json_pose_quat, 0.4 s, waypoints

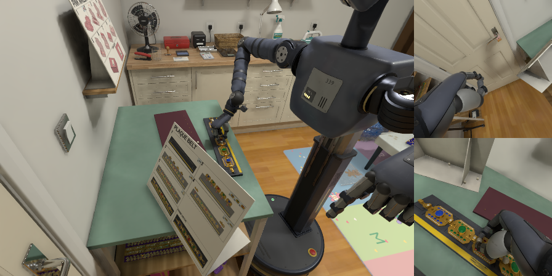R 334 -272 40, 0 29 -96, 100 0 0, 2, tips 15 33 124, 16 56 126, 6 44 67, -10 42 59, -22 41 54. L 398 384 414, 0 0 -100, -100 0 0, 0, tips 33 -78 94, 28 -110 122, 5 -40 64, -10 -38 59, -22 -37 55. Base. Camera 729 474 718, -31 -72 -62, -93 37 3
{"right": {"position": [0.334, -0.272, 0.040], "rotation": [0.106, -0.698, -0.700, -0.105], "gripper": 0.002, "thumb": [0.015, 0.033, 0.124], "index": [0.016, 0.056, 0.126], "middle": [0.006, 0.044, 0.067], "ring": [-0.010, 0.042, 0.059], "little": [-0.022, 0.041, 0.054]}, "left": {"position": [0.398, 0.384, 0.414], "rotation": [0.002, -0.707, 0.708, 0.000], "gripper": 0.000, "thumb": [0.033, -0.078, 0.094], "index": [0.028, -0.110, 0.122], "middle": [0.005, -0.040, 0.064], "ring": [-0.010, -0.038, 0.059], "little": [-0.022, -0.037, 0.055]}, "base": [0.000, 0.000, 0.000]}

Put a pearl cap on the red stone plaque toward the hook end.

{"right": {"position": [0.334, -0.272, 0.035], "rotation": [0.106, -0.698, -0.700, -0.104], "gripper": 0.000, "thumb": [0.016, 0.040, 0.123], "index": [0.017, 0.049, 0.124], "ring": [-0.010, 0.041, 0.059], "little": [-0.021, 0.040, 0.053]}, "left": {"position": [0.397, 0.384, 0.414], "index": [0.028, -0.109, 0.122], "middle": [0.006, -0.040, 0.065], "ring": [-0.010, -0.038, 0.058]}}
